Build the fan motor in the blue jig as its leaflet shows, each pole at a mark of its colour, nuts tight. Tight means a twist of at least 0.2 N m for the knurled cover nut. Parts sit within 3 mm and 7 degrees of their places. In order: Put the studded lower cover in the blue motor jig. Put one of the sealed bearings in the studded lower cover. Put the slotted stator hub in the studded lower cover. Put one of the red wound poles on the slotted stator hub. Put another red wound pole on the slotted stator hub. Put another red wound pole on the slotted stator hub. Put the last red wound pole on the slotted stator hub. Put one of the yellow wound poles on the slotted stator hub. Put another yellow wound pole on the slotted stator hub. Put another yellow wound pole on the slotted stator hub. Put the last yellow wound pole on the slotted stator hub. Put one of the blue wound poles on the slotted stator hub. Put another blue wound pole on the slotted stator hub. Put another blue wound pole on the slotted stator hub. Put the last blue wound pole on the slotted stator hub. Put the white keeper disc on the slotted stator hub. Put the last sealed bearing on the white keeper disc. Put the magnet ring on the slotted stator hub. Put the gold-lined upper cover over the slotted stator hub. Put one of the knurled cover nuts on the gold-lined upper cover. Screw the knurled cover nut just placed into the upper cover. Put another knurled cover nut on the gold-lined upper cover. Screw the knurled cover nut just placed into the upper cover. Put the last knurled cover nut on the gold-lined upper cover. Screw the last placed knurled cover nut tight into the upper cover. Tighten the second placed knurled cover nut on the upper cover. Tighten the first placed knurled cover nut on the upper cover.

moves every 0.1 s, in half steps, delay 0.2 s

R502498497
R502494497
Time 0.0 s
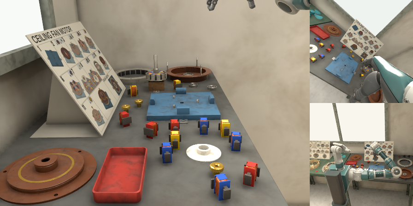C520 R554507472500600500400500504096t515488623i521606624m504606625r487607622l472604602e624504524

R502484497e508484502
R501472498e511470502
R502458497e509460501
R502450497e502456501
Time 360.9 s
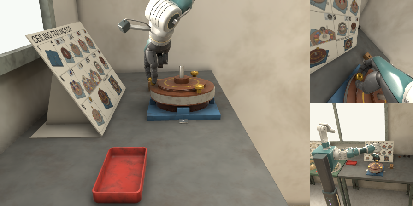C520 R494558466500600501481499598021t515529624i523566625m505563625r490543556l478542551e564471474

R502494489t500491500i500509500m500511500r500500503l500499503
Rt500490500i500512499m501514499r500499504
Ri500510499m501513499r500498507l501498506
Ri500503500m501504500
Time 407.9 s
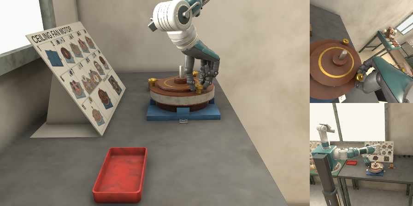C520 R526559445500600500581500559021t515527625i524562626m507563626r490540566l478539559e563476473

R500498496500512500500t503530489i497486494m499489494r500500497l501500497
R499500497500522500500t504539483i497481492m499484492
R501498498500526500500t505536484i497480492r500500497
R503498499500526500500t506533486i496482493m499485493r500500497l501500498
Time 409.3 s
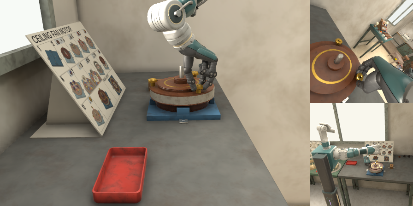C520 R526559445500600500591500542015t512531624i527559625m505562625r490541557l479541551e563477473

Rt518534483
R502498497500502500500i493482492
Rt514534483
Rt498513494i495489495m500488494
Rt497514492i497485493m500489494
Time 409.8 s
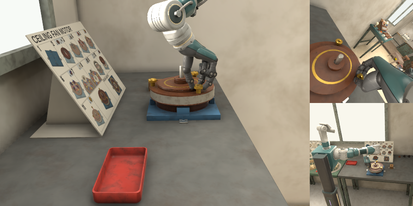C520 R527560445501600500591499541000t531550616i524556624m505558623r490542556l478542551e563477473

R492496493t495512493
hold
Rt494511493
hold
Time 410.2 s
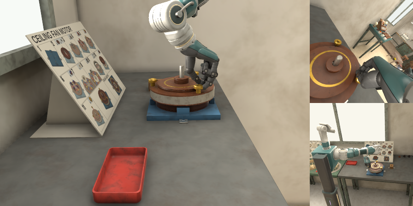C520 R527559445501600501591499541000t531555614i523556624m505556622r490542556l478542551e563477473

hold
R492484493t486474510i500510501m501511503r500499510l501497508
R492474493t486467510i501516502m501519503e502482504
R494470494t487465509i501520502m502525502r500499508
R500478493t487466505i500513501m501515500r500500502
R504486498t494486501i500505500m500503500r500500501
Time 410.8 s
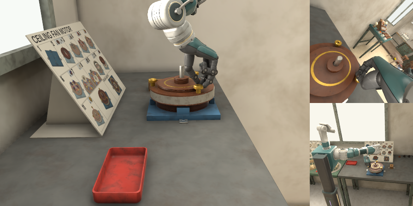C520 R526556445500600500591500541017t522536622i524567625m506569625r490540565l479539558e562475473

R503490499t497497501m499496500
Rt500503501
hold
hold
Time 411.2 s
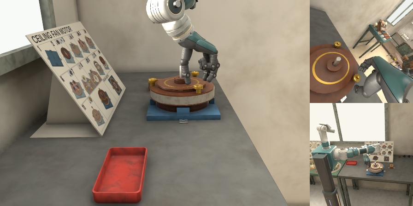C520 R526554444500600500591500541045t514516624i524575626m506576625r490540566l479539559e563474474

R502500497500480500500t500503500i500497500m500497500
R504502498500462500500t500505499m500498499r500500499
R505520496500464500500t501517496i499491498m500492498r500500498l500501499
R504536498500478500500t500502500i500498500m500499500r499500500l500500501
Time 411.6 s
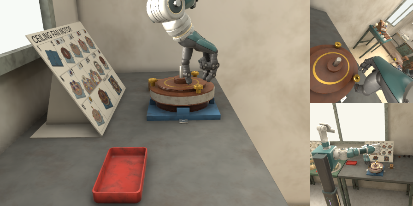C520 R526554444500600500587500549040t515519625i524574626m506574625r490540566l479539559e563474474

R501528498500490500500t501511498i499494499m500494499r500500499l500500499
R501510498t500493502i500503501m500502501r500500501l500500501
hold
Rt500492501
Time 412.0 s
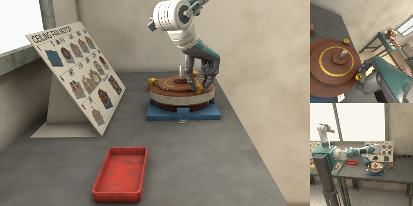C520 R526559444500600500579500561025t515529623i523568625m506569624r490540565l479539559e562476473

Rt500502500i500497500m500498501
Rt500506500i500495500m500496500
Rt500506500i500495500m500495500
Rt500505500i500495500m500495500
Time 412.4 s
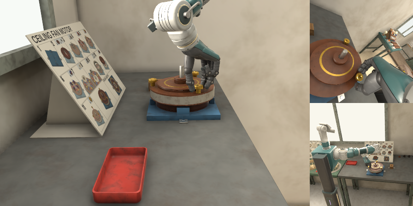C520 R526559444500600500579500561033t515522624i523571625m506571625r490540566l479539560e562476473

Rt500504500i500495500m500495500
Rt500499500i500495500m500495500
Rt500499500i500499500m500495500
Rm500495500
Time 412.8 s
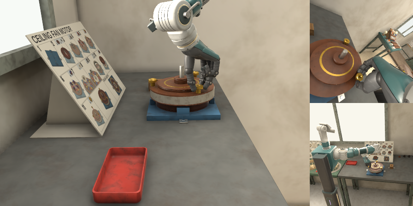C520 R526559444500600500579500561020t515529625i524564626m506564625r490540566l479539560e562476473

R501500498499502502500t501514497i499492498m500495498r500500499l500500499
R499500497499512502500t502525492i498487496m500491495r500500497l501500497
R499498497500526500500t502523493
R501498498500534500500t503524491i498486495m499489494r500500497
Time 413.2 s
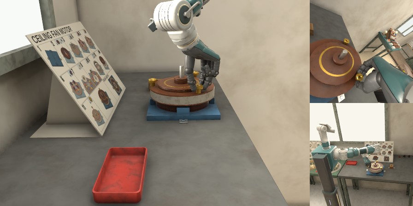C520 R526559444500600499581501558017t515530624i524563626m506561625r490540565l479539559e562476473

R501498498500534500500r500500497l501500497
R502498497502522501500t506525491i498486495m499487494
R502498497502510501500t508528489i497485495m500486494r500500497
R502498497500502500500t509531487i497484494m500484493r500500497l500500498
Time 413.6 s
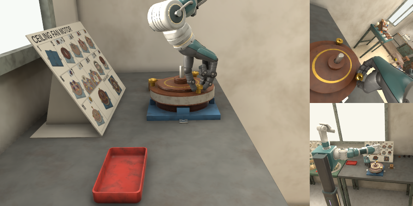C520 R526559444500600500592500540016t511531624i524562625m506562625r490540561l479539555e562477473

Rt510533485i497483493m499484492l500500498
Rr500501497
Rt513532486m498483492l500501499
Rt516531486
Rt517531486
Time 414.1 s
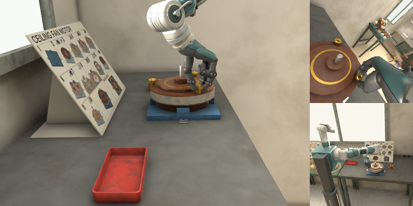C520 R526559444500600500592500539015t512532624i525561625m507562625r490540558l479539553e562477473

Rm499484492
Ri495482493
Rt513532485m499486493
hold
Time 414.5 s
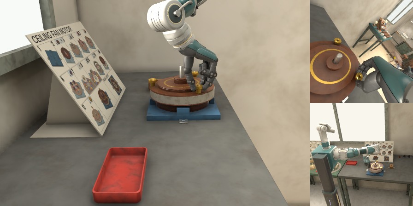C520 R526559444500600500592500540016t516531624i526562625m506561625r490541557l479540552e562477473

hold
hold
hold
R502498501500524500500
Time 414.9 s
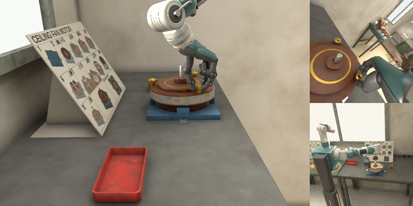C520 R526559444500600500592500540016t517531624i525563626m506561625r490541557l479540552e562477473

R502498501500544500500
R501498503502536501500
hold
hold
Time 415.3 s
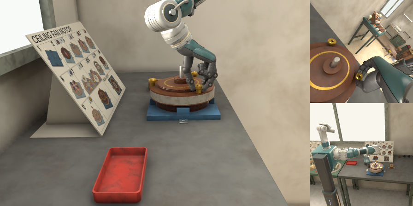C520 R526559444500600500598500522016t516531624i525563626m506561625r490541557l479540552e563477473

Rt508525490i497486495m499489495
R502498501500504500500t503509498i499495499m500496499
Rt500499500i500501500m500501500
R502498501500502500500t501499500i500501500
Rt502498500i500502500m500501500
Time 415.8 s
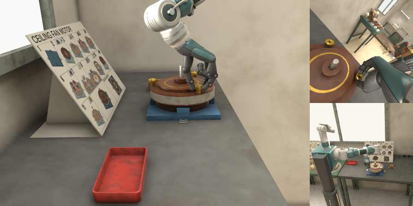C520 R526559444500600500598500520017t515530624i525563626m506562625r490541557l479540552e563477473

Rt502498500i500502500m500502500
Rt502495500i500505500m500506500r500500501l500500501
Rt500490500i499509500m500512500r500500504l500500503
Rt499493500m500509500r500499503l500499503
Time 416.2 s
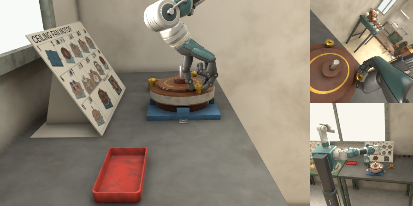C520 R526559444500600500598500520022t516527624i525565626m506564625r490541557l479540552e563477473

Rm500505500r500499506l500499505
Rt499500500
R503484502500502500500r500500504l500500504
R502464508500504500500
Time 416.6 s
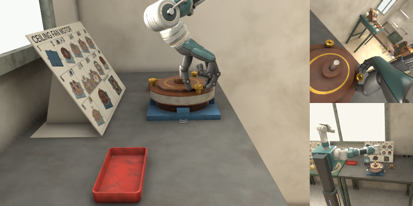C520 R526559444500600500598500520039t515520624i524574626m506574625r491540561l478539556e564477474

R503452523500510500500r500500502
R504452537502516501500
R507452560500526500500
R507452580500534500500
